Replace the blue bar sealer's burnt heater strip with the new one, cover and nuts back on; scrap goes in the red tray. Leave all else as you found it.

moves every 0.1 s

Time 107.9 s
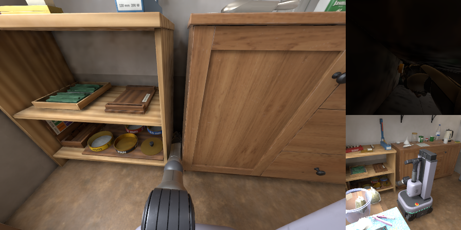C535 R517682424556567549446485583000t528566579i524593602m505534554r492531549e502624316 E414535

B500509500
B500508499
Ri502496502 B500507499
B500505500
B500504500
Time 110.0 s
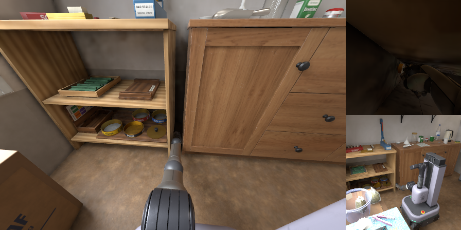C535 R517682424556567549446485583000t528566579i525591602m505534554r492531549e502624317 E414535

hold
Ri500499500
Ri499500500
hold
hold
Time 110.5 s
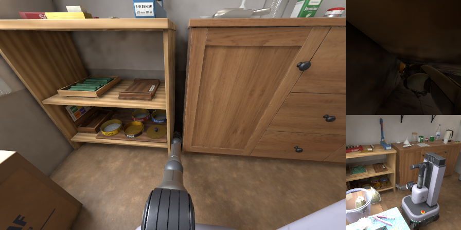C535 R517682424556567549446485583000t528566579i524592602m505534554r492531549e502624316 E414535

hold
hold
Ri500501500
hold
hold
B500502500
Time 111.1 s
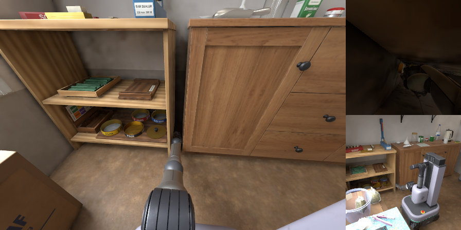C535 R517682424556567548446485583000t528566579i524593602m505534554r492531549e502624316 E414535

B500504500
B500505500
B500506500
B500508500
B500509500
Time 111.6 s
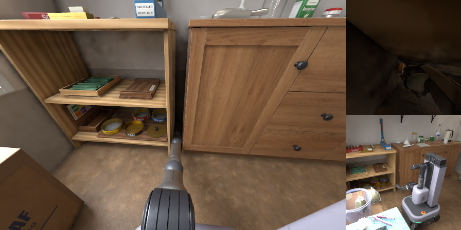C535 R517682424556567549446485583000t528566579i524593602m505534554r492531549e502624317 E414535

Ri500499500 B500510500
B500510500
B500510500
B500510500
B500510500
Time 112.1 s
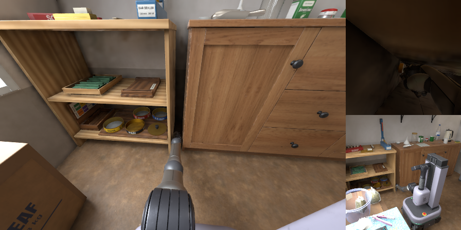C535 R517682424556567549446485583000t528566579i524592602m505534554r492531549e502624317 E414535

B500510500
B500510500
B500509500
B500507500
B500505500
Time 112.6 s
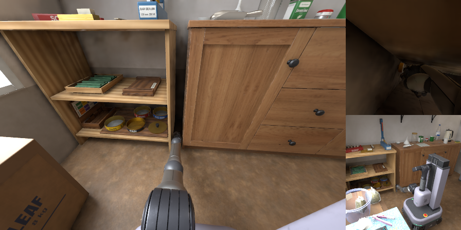C535 R517682424556567549446485583000t528566579i524592602m505534554r492531549e502624317 E414535

B500504500
B500503500
hold
B500509501
B500522501
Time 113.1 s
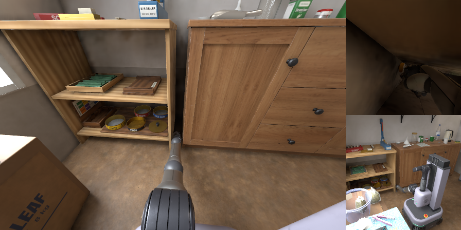C535 R517682424556567548446485583000t528566579i523593602m505534554r492531549e502624317 E414535

Ri501500500 B500535500
B500537500
B499529500
hold
hold
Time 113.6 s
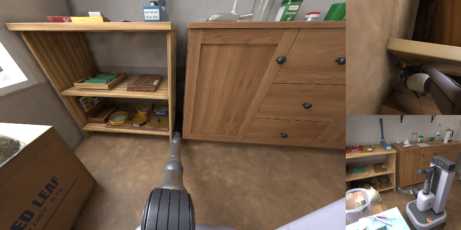C535 R517682424556567549446485583000t528566579i524593602m505534554r492531549e502624317 E414535

hold
hold
hold
R500499500500500500500i502499501
R500497500e500498500
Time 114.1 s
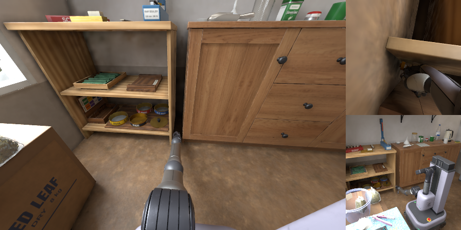C535 R516682424555567549446484583000t528566579i523592602m505534554r492531549e502624316 E414535

R500492500i503499500e500493500
R500488500i503500500e500489500
R500488500i501501500e500489500
Ri499501500e500493500
hold
